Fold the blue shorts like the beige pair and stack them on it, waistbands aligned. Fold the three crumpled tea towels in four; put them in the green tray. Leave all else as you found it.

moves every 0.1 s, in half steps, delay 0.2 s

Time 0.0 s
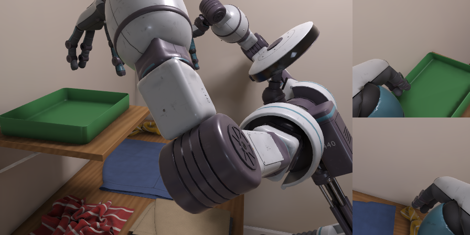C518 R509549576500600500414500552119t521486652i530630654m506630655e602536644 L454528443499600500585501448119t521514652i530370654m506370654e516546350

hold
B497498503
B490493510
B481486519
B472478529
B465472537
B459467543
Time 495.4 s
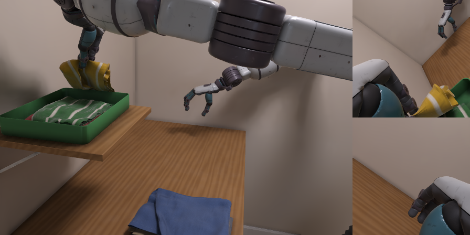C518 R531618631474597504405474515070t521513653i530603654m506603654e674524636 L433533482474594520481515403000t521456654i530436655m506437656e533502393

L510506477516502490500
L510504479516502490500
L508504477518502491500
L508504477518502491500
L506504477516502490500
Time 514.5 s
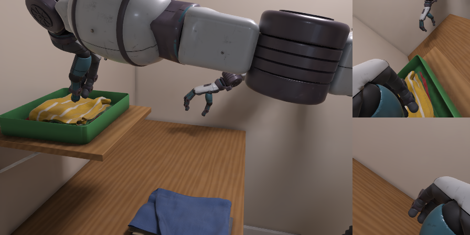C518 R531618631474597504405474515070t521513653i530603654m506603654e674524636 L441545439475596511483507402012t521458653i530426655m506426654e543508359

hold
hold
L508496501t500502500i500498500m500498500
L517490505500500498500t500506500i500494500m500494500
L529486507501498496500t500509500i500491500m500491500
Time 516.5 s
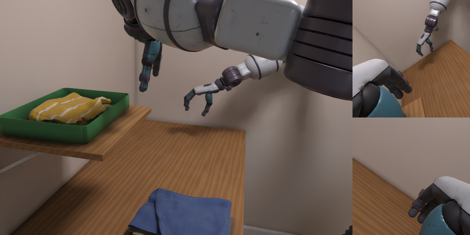C518 R532618631474597504405474515070t521513653i530603654m506603654e673524636 L484538463493599514489513401111t521508653i530377655m506377654e552502345

L550508553500498490500
L550510553500498490500t500501500
L550512553501498492500
L548512553501498492500
L544514550499498492500
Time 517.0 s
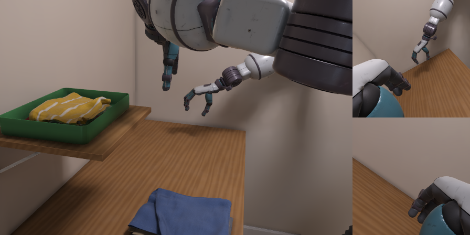C518 R531618631474597504405474515070t521513653i530603654m506603654e673524636 L498540477502599513492513401119t522515652i530370654m506370654e550501349

L539514547499498492500e488490522
L533514542501500494500
L527512535501500496500
L520506528501498496500
L515506519
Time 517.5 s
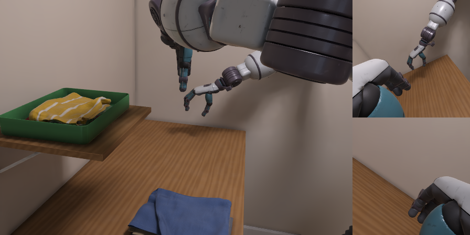C518 R532618631474597504405474515070t521513653i530603654m506603654e674524636 L509544489508599513494514401119t521514652i530370654m506370654e547500354

L509504510500500498500
hold
hold
hold
hold
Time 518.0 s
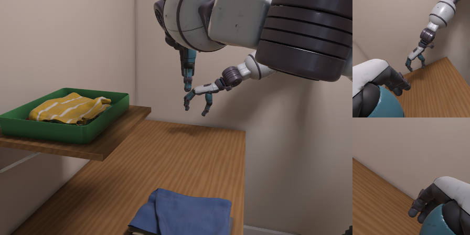C518 R531618631474597504405474515070t521513653i530603654m506603654e674524636 L512545493510599513495514401119t521514652i530370654m506370654e546499357

hold
hold
hold
hold
hold
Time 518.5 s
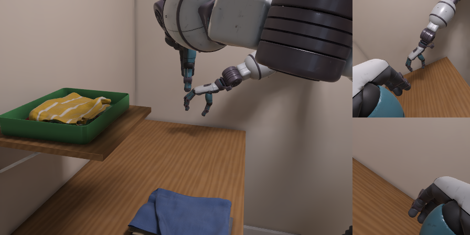C518 R531618631474597504405474515070t521513653i530603654m506603654e674524636 L511545493510599513495514401119t521514652i530370654m506370654e546500357

done
